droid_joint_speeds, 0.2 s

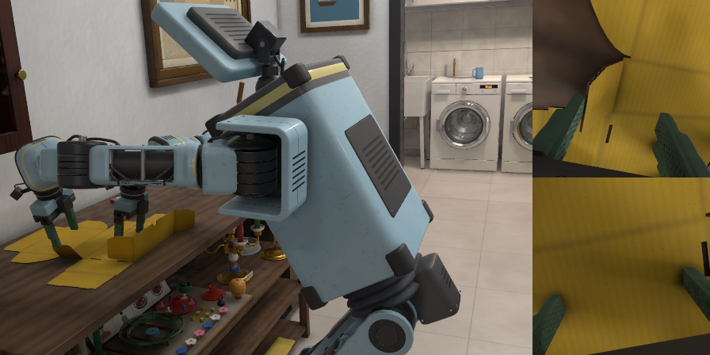R joints 108 13 -89 77 -109 80 -122, 592 -30 816, 19 2 -98, 13 -99 0, 110. L joints 122 20 -104 56 -67 71 -144, 664 137 875, 3 -27 -96, 8 -96 27, 67. Torso joints 376. Base. Camera -365 1176 1344, 39 -89 -25, -92 -39 -5

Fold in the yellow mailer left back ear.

[0.00, 0.00, 0.00, -0.01, 0.00, 0.00, -0.01, 0.00, 0.09, -0.46, -0.19, -0.35, -0.16, 0.27, 0.22, 0.45, 0.000, 0.000, 0.000, 0.00]
